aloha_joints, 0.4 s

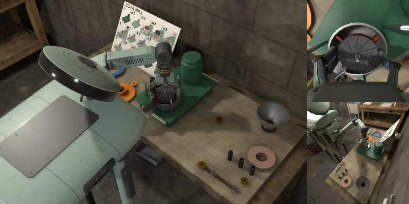R joints -71 102 74 119 72 97 91, 624 64 123, 0 -1 -100, 62 -78 0, 105. Torso joints 588. Base. Camera -303 -647 1285, 53 45 -72, 61 -79 -5
[-1.235, 1.779, 1.298, 2.071, 1.250, 1.700, 1.585, 0.88, 0.588, 0.000, 0.000, 0.000]

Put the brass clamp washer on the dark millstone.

[-1.233, 1.793, 1.276, 2.059, 1.228, 1.714, 1.586, 0.88, 0.588, 0.000, 0.000, 0.000]
